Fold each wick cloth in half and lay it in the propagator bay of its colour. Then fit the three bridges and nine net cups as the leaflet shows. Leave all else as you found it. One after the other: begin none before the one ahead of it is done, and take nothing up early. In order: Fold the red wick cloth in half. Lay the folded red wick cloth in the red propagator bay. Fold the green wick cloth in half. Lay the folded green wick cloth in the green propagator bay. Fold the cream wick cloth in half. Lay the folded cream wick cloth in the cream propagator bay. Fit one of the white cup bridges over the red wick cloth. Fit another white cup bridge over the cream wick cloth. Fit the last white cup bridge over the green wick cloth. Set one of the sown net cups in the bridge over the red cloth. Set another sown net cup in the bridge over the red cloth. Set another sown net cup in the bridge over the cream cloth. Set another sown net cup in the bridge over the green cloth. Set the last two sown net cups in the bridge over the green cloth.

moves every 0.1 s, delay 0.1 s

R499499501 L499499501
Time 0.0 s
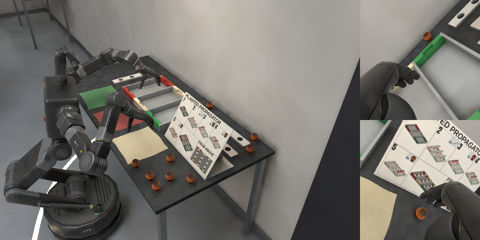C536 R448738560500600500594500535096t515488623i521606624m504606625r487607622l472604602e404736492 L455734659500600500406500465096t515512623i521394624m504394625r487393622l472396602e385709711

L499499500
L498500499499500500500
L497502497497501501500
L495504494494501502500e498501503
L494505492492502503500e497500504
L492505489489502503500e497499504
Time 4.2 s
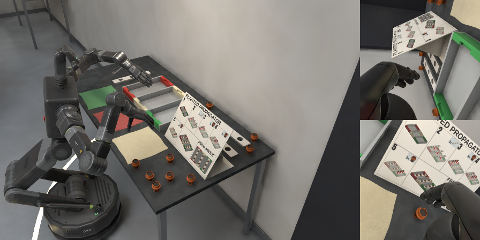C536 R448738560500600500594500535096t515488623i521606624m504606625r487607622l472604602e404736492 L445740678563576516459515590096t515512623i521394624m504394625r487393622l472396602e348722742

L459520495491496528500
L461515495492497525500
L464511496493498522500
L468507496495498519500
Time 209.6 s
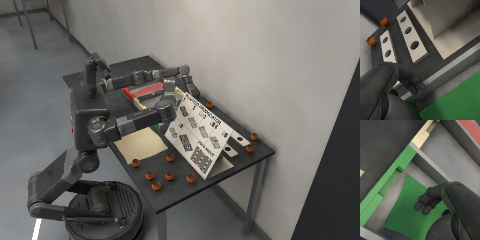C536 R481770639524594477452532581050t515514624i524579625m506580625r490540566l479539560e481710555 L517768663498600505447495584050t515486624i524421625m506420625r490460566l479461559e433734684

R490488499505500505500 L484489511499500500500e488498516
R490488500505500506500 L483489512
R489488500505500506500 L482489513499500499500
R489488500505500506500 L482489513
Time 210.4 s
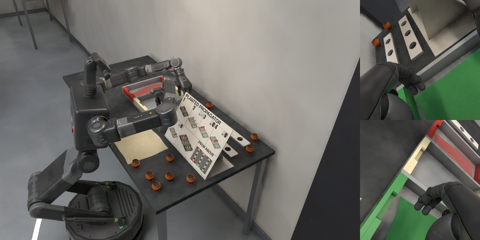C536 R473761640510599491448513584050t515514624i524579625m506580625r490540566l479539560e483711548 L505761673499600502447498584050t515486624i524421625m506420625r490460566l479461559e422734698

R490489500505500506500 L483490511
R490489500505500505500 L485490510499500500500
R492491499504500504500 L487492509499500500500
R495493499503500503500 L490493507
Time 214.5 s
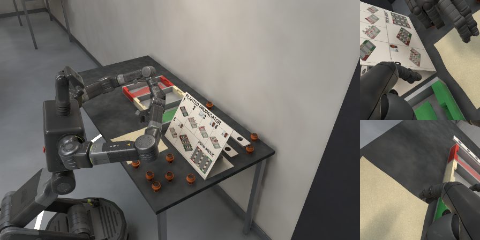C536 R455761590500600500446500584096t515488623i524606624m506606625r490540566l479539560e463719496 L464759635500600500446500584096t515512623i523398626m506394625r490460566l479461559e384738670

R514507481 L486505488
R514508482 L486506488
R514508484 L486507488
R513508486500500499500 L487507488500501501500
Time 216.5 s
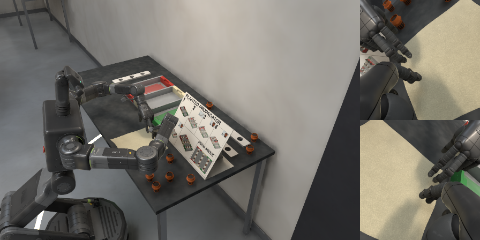C536 R471780580502600496447504584096t515488623i524606624m506606625r490540566l479539560e463729489 L447780618498600504447495585096t515512623i523399626m506394625r490460566l479461559e372748674

hold
hold
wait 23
R500500500 L500500499
R500502500 L500502499
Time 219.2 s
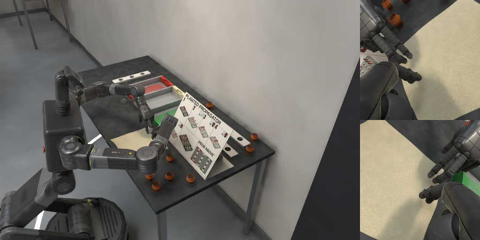C536 R471781580502600496447504584096t515488623i524606624m506606625r490540566l479539560e463730489 L447781618498600504447495585096t515512623i523399626m506394625r490460566l479461559e372748673

R500504500 L499504500
R499505500 L499505500
R499506500 L499506500
R499506500 L500506500
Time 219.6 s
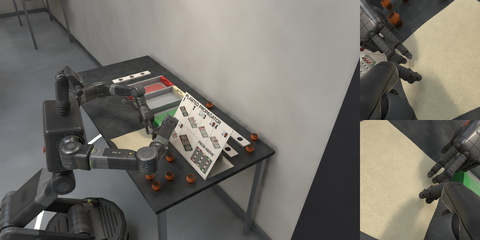C536 R471783581502600496447504584096t515488623i524606624m506606625r490540566l479539560e463731490 L447783618498600504447495585096t515512623i523399626m506394625r490460566l479461559e371749673

R500505500 L500504500
R500503500e501499502 L500502500
hold
L499500499500499500500
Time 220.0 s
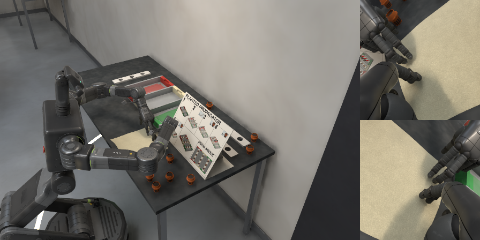C536 R471785581502600496447504584096t515488623i524606624m506606625r490540566l479539560e463732490 L448785618498600504447495584096t515512623i523399626m506394625r490460566l479461559e371750673

hold
R499499499 L499499499
hold
hold
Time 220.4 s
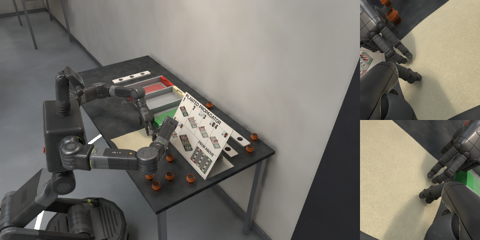C536 R471785581502600496447504584096t515488623i524606624m506606625r490540566l479539560e464731490 L447786618498600504446495584096t515512623i523399626m506394625r490460566l479461559e371750673

hold
R499499500
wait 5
R499501499 L499500499
R499503499 L499502499
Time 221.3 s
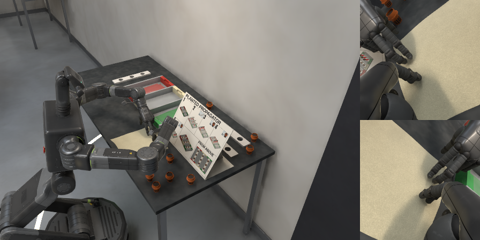C536 R471786581502600496447504584096t515488623i524606624m506606625r490540566l479539560e464731490 L448786618497600504446495584096t515512623i523399626m506394625r490460566l479461559e371750673

R500504499 L499504500
R500504499 L499505500
R500503499 L499504500
R500504499 L499504500
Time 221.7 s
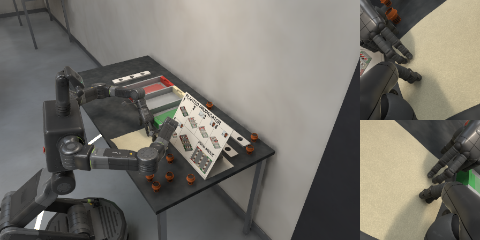C536 R471787581502600497447504584096t515488623i524606624m507606625r490540566l479539560e464732490 L447787618498600504446496584096t515512623i523399626m506393625r490460566l479461559e371751673

R500503499m500500501 Li500495498
L500503499i501494498
hold
Li501493498
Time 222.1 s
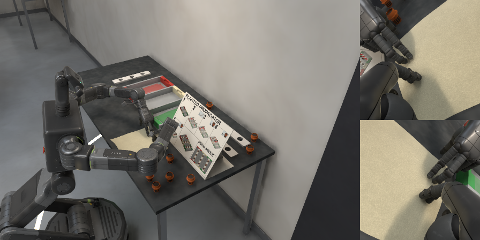C536 R471787581502600498447503584096t515488623i524606624m507606625r490540566l479539560e464733490 L448787618499600503446497584096t515512623i524397625m507394625r490460566l479461559e370751673

Rm499500501 Li500497499m499500501
Li499500500
Li500502501
Li500502501m499500501
hold
Lm499499501
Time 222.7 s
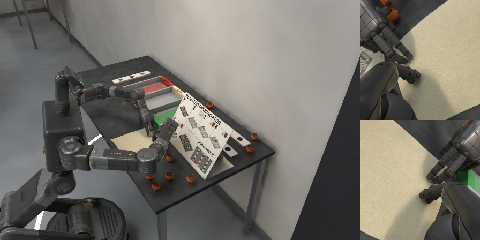C536 R471787581502600498446503584096t515488623i524606624m507606625r490540566l479539560e464733490 L448787618499600503446497584096t515512623i524394624m507394625r490460566l479461559e370751673

L499503500
R499502499 Lm499499501
R499502500 L499502499
L500502498
R499502501
R498502501 L501502497
R498502502 L501503497m499497500
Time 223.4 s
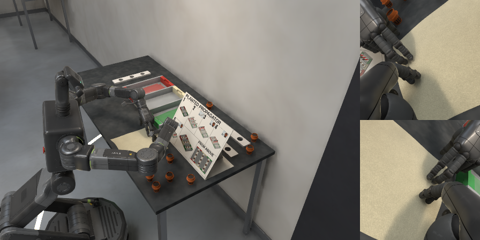C536 R471787581502600498447503584096t515488623i524606624m506605626r490540566l479539560e464733490 L448787618499600503446497584096t515512623i524394624m506395626r490460566l479461559e371751673

R498502502m499502500 L501503497
R498502502m499503500 L501502497
R498502502m499505500 L501502496m499494500
R498502503m499506500 L502502496m499492499
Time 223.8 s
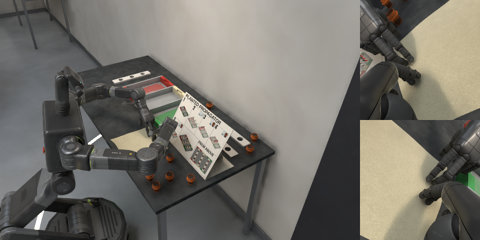C536 R470787582502600498447503584096t515488623i524606624m506602626r490540566l479539560e464733491 L448787617499600503446497584096t515512623i524394624m506398626r490460566l479461559e371752673

R497502503m499508499 L501503496m499491499
R497502503m499509499 L501503497m499490498
Rm499511499 L501502497m499489498
R498501502m500511498 L501502497m499488498
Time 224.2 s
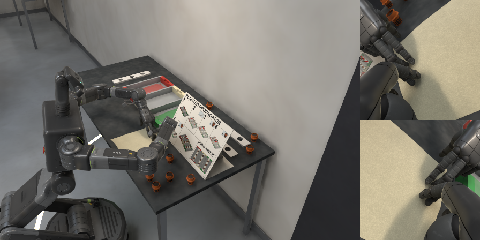C536 R470787583502600497447503585096t515488623i524606624m506602626r490540566l479539560e464733492 L449787616498600503446497584096t515512623i524394624m506398626r490460566l479461559e372752673

Rm500512498
Rm500510498
L499501498
hold
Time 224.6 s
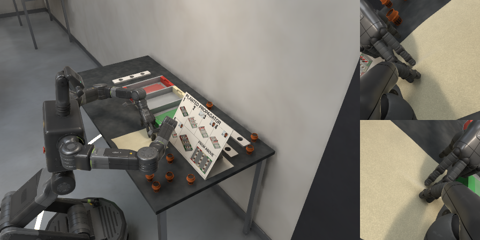C536 R470787583502600497447504585096t515488623i524606624m506610625r490540566l479539560e464733492 L449787616498600503446496584096t515512623i524394624m506391625r490460566l479461559e373752672

Rm500502500 Lm500497499
Rm501501500
Rm501500500 Lm500498500
Rm501499500
Lm500499500
Rm501498501
Rm501498501 Lm501500500
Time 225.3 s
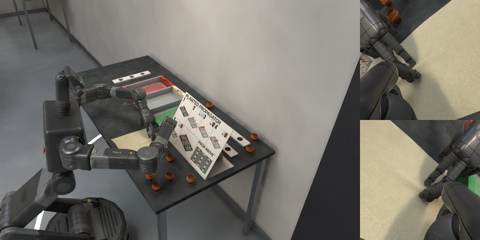C536 R470787584502600497447504585096t515488623i524606624m506610625r490540566l479539560e464733492 L449787616498600503446496584096t515512623i524394624m506391625r490460566l479461559e373752672

Rm501497501
R499501499m501497501 Lm501501500
Rm501496501
Lm501502501
Rm501495501
Lm501502501
Rm501495501 Lm501503501
Rm501494501
hold
Rm501494501 Lm501504501
Rm501494501
hold
Rm501493501 Lm501504501
Lm501505501
hold
hold
Lm501505501
hold
Rm500494502 Lm501506501
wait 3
Rm500494501
hold
Lm501506501
hold
R500501498
hold
R500499498 L498499500m501506501
R500497498 L498497500
R501494497 L498494500
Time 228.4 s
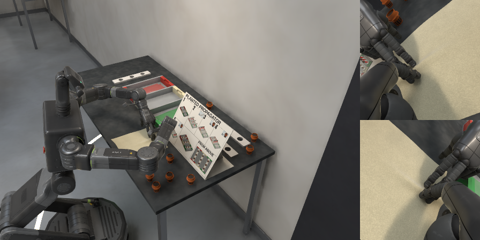C536 R469787584502600497447503584096t515488623i524606624m506606626r490540566l479539560e464733492 L449787616498600503446496584096t515512623i524394624m507394625r490460566l479461559e373752672

R501490497m500497500 L498491500m500502500
R499488497m500503499 L497488500m499497500
R497488497m500505499 L496488499m499495499
R493491494500499500500m500505499 L492490497
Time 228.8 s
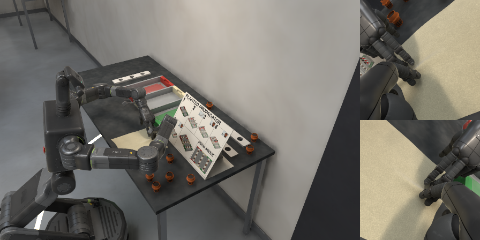C536 R470784583502600496447504584096t515488623i524606624m506601626r490540566l479539560e464731492 L449784616498600504446495584096t515512623i524394624m507399626r490460566l479461559e373750673

R489493491500498500500 L486494493
R483496487500498500500 L480496490m500499500
R479498485500497500500e498496484 L476498487
R477499484500497500500 L475499486500501500500
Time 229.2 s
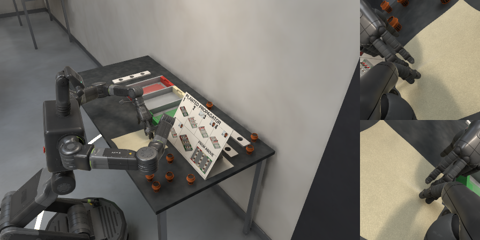C536 R466781580502600496445504583096t515488623i524606624m506606625r490540566l479539560e464730488 L444781614498600504446495584096t515512623i524394624m506394625r490460566l479461559e371749674

R477499484500497500500 L474499485
R477500484500497500500 L474500485
R477500484500497500500 L474499486
R476499484500497500500 L474499486
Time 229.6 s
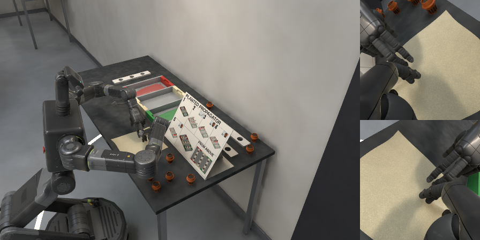C536 R457781574503600497442505581096t515488623i524606624m506606625r490540566l479539560e463729481 L434781608498600504447496584096t515512623i524394624m506394625r490460566l479461559e366749675

R476499484500497500500e497497486 L474499486
R476499484500497501500 L474499485
R477499484499497501500 L474499485
R479500485499497500500 L477500487
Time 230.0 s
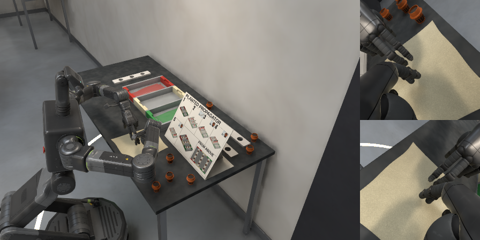C536 R448781568503600497438504579096t515488623i524606624m506606625r490540566l479539560e461728475 L424781603498600504447495584096t515512623i524394624m506394625r490460566l479461559e362749677

R481501487500497500500 L479501488
R486502490500498500500 L484502491e496497501
R490503493 L488503494
R494505496 L494504497
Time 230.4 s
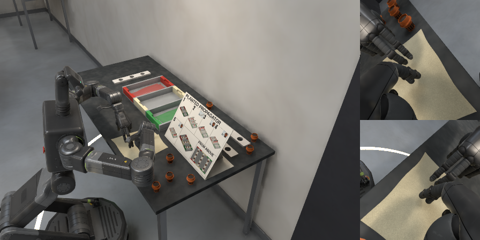C536 R441782563503600497436505576096t515488623i524606624m506606625r490540566l479539560e460729471 L416782598498600504447496584096t515512623i524394624m506394625r490460566l479461559e359749677

R497506498 L497506498
R499506499 L499506499
R500505500 L499506499
R500504500 L500504500
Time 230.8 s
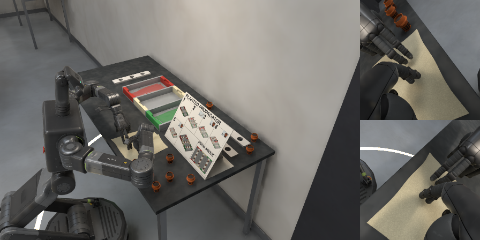C536 R439784562503600496435505576096t515488623i524606624m506606625r490540566l479539560e460730471 L414784598498600504447496584096t515512623i524394624m506394625r490460566l479461559e358749678

R500503500 L500503500
hold
R499500499
hold
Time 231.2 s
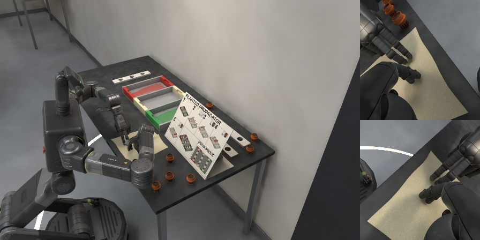C536 R440786562503600496435505576096t515488623i524606624m506606625r490540566l479539560e460731471 L414786598498600504447495584096t515512623i524394624m506394625r490460566l479461559e357750677

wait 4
R499500499 L499501499
R500502499 L499502499
R500504499 L499504499
R500504500 L499504500
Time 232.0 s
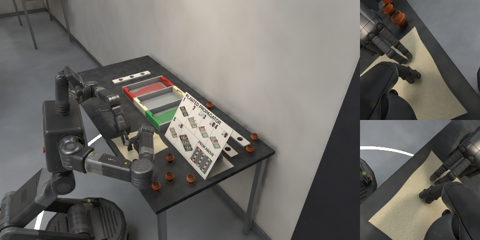C536 R439787562503600496435505576096t515488623i524606624m506606625r490540566l479539560e460731471 L414787598498600504447495584096t515512623i524394624m506394625r490460566l479461559e357750677

R499504499 L499504500
L499503500501500501500
R500503499
R500502499m500501501 Lm500499501
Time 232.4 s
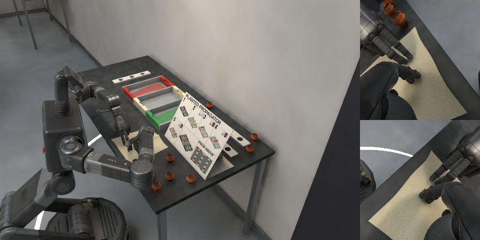C536 R439787562503600498435504576096t515488623i524606624m506606625r490540566l479539560e460732470 L414787598499600503447497585096t515512623i524394624m506394625r490460566l479461559e356751677

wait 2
Rm499501501
Rm499502501
Lm500498500
hold
R499502500 L499502500
Lm500498501
R499501501 L500502499m500498501
R499501502 L500502498
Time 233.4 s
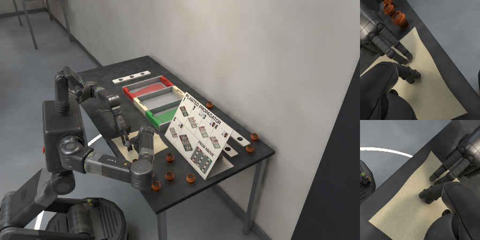C536 R439787562503600498435503576096t515488623i524606624m506605626r490540566l479539560e460732470 L414787598499600503447497585096t515512623i524394624m506394625r490460566l479461559e357751677

R498502502 L501502498m500497500
R498502502m499504500 L501502498
R498502502m499506500 L501502497m500495500
R498501502 L501502497
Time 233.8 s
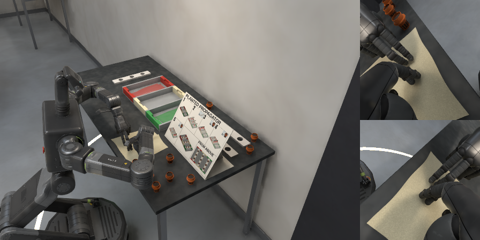C536 R439787563503600497435504576096t515488623i524606624m506603626r490540566l479539560e460732471 L415787597498600503447496585096t515512623i524394624m507397626r490460566l479461559e358751677

R498502503m499508499 L501502497m500493499
R498502503m499509498 L501502497m500491499
R498501503m499510498 L501502497m500489498
R498501503m499510498 L501502497m500488498
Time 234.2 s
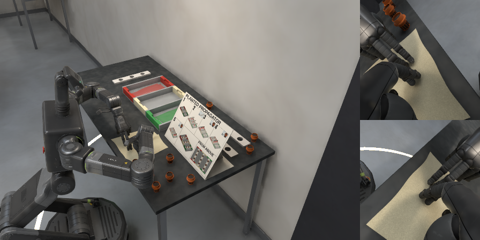C536 R438787564503600497435504576096t515488623i524606624m506604626r490540566l479539560e460732472 L415787596498600503447496584096t515512623i524394624m506399626r490460566l479461559e359751677

R498501502 L501502497
R498501501 L501501497m499490499
Lm499491499
Rm500503500
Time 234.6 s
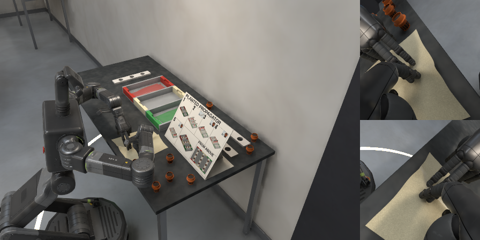C536 R438787564503600497435504576096t515488623i524606624m506609625r490540566l479539560e460732473 L416787596498600504447496585096t515512623i524394624m506391625r490460566l479461559e360752676

Rm500502500 Lm500495499
L499501499
R499501500m500502500 Lm500497499
Rm501501500 Lm500498499
hold
Rm501501500 Lm500499500
hold
Rt500508501i499493501m500495500 L499500499t500495501i500504501m500506500
R499499499t500514501i499487501m500489500 L499498499t500489501i500509501m500512500
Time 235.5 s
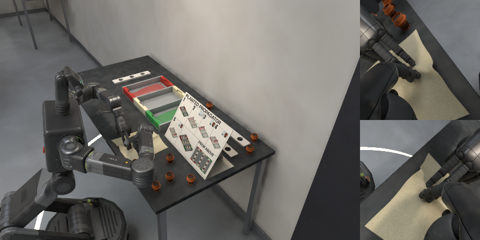C536 R438787565503600497435504576096t515488623i524606624m506608625r490540566l479539560e460732473 L416787595498600504447496584096t515512623i524394624m506391625r490460566l479461559e361752676

R500496498t500516501i500485501m500487500 L498495500t500486502i500512501m500515501
R501492497t500513500i500488500m500486501 L498492501t500488501i500512500m500514501
R500489497t500513500i500488500m500488500 L498490502i500511500m500513501
R500488498t500515500i500488500m500488500 L498488502i500511500m500512500
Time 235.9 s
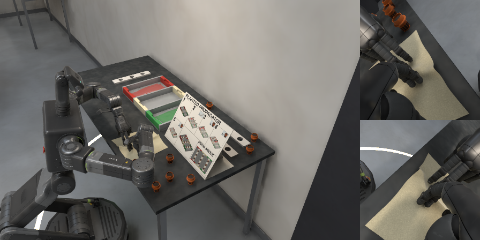C536 R438786564503600497435505576074t515504624i524590625m506596625r490540566l479539560e460731473 L416786596497600504447495585078t515499626i524407626m506405625r490460566l479461559e361751676

R500488498t500516500i500488500m500488500 L499488502t500499498i500511500m500512500
R500490498t500511500i500488500m500488500 L503490503t500493499i500511500m500512500
R499492498t500502500i500495500m500488500 L508492504t500490500i500512500m500512500
R497494499501502501500t500501500i500495500m500489500 L513494505499500500500t500489500i500505500m500505500
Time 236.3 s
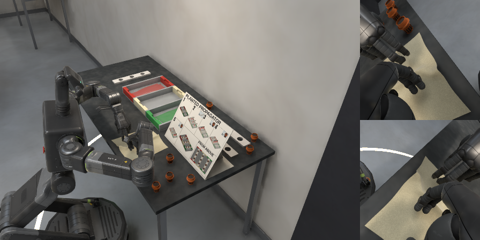C536 R438781563503600496435505576042t515521624i524576625m506581625r490540566l479539560e460729472 L416781597497600504447495584059t515494625i524421626m506420626r490460566l479461559e361749677

R496496500501503501500t500501500m500495500 L517496507t500489500i500506500m500506500
R495498501501503501500t500501500i500498500m500500499 L521498508t500490500
R495499502500503500500t501511498i499493499m500496499r500500499l500500499 L524499508499500499500t500495499i500506499m500505499
R495499502501503500500t500500499i500499500m500499500r500500501l501500500 L524499508t500501500i500501500m500501500
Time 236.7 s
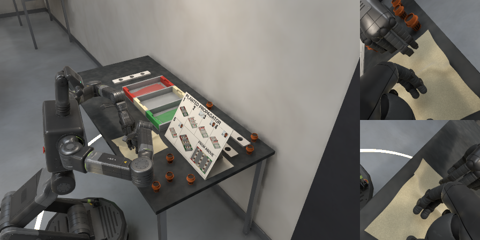C536 R437780564502600497438504578034t515522624i524571625m506572625r490540566l479539560e460729471 L422780600497600503447496585037t515481625i524429626m506428626r490460566l479461559e364749676

R494499501501503500500t500508498i500496499m500495499r500500499l500500499 L524499509t500498500
R494499501501503501500t499496501i501503500m500500501r500500501l500500501 L524499509t501486497i499505499m500506498r500500499l500500499
R494499501501503501500 L524499509499500499500t500499500i500499500m500499500l500501500
R495499501501503501500m500502501 L524499509t499500500m500499500r500500501
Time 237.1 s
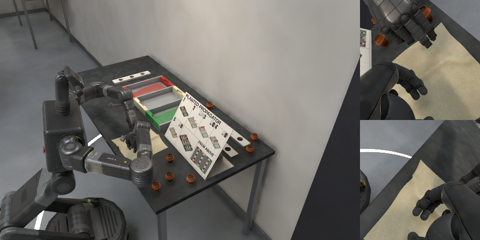C536 R435780564502600498441503581025t515528623i523567625m506569624r490540565l479539559e460729471 L432780603498600502447497585031t515477624i524431625m506431625r490460566l479461559e368750675

R494499502501503501500 L524499508t499505501r500500501l500500501
R494500503501504501500 L523499506500500499500
R493500505 L522499503499500499500
R493500506500502500500e502496507 L521499500
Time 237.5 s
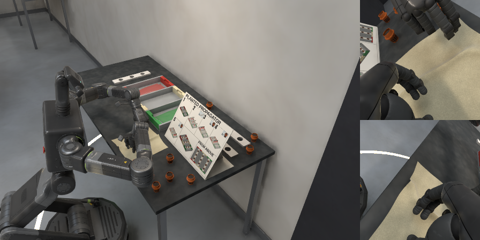C536 R433780566500600499445501583031t514524624i524570625m506571625r490540566l478539560e460729471 L442780606498600501447498585031t515476624i524430625m506430625r490460566l479461560e373751673

R491499508 L520499497
R491499511 L518500494
R491500513 L516500492
R490500514 L516500491
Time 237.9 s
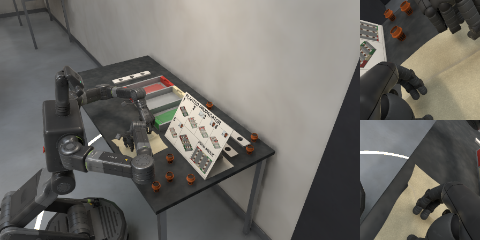C536 R430780569500600499446501584031t514524624i524570625m506571625r490540566l478539560e461728475 L450780606499600500447499585031t515476624i524430625m506430625r490460566l478461560e379751669

R490499514 L516500490
R490499514 L516500490e516497491
R490500513 L514500490
R492501511 L512501491
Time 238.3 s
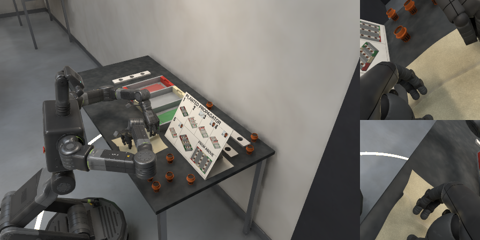C536 R427780575500600499446501584031t514524624i524570625m506571625r490540566l478539560e463728482 L457781602499600500447499585031t515476624i524430625m506430625r490460566l478461560e385751666

R494502508 L508502493
R496504504 L504503496
R498505500 L501504499
R499504499 L500504500
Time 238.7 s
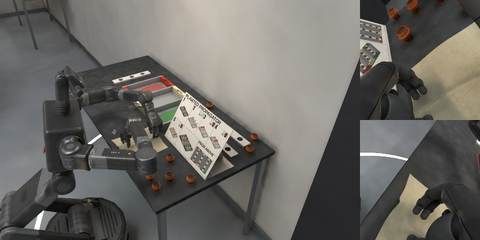C536 R425781578500600499446501584031t514524624i524570625m506571625r490540566l478539560e463728486 L461782600499600500447499585031t515476624i524430625m506430625r490460566l478461560e389751663

R499503499 L499502500
L499501499
hold
hold
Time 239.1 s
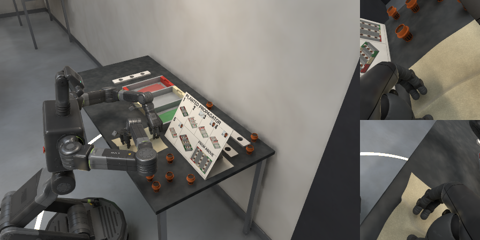C536 R424783578500600499446501584031t514524624i524570625m506571625r490540566l478539560e463729486 L461783600499600500447499585031t515476624i524430625m506430625r490460566l478461560e388752663

hold
R501499500t501496500i500504500m500504500
R502499501t501493500i500507500m500506500 L499499500
R503499501
R503499502501500500500t500496500
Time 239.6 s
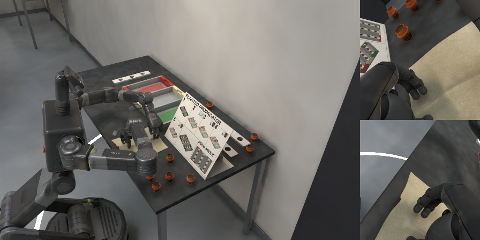C536 R425783579500600499446501584040t515520624i524575625m506575625r490540566l478539560e463729486 L461783600499600500447499585031t515476624i524430625m506430625r490460566l478461560e388752663

R504500502e500498500 L499499500
R505500502501501500500 L499500500
R504500502 L499501500
R503501502 L500501500
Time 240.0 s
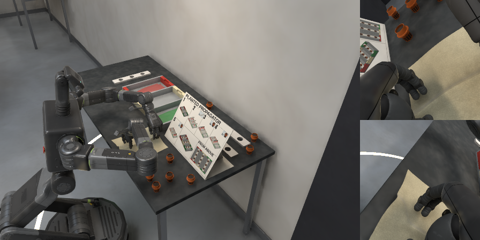C536 R427783580500600500447500585044t515517624i524577625m506577625r490540566l478539560e463729486 L461783600499600500447499585031t515476624i524430625m506430625r490460566l478461560e388752663

R502502501 L500502500
R501503500 L499503500
R500504499 L499504500500500499500
R499504499 L499503500
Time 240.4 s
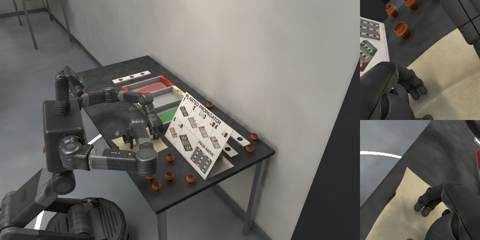C536 R428785580500600500447500585044t515517624i524577625m506577625r490540566l478539560e463729486 L461785600499600500447499585031t515476624i524430625m506430625r490460566l478461560e388753663

R499503499 L499502499
R499502499 L499501499
hold
hold
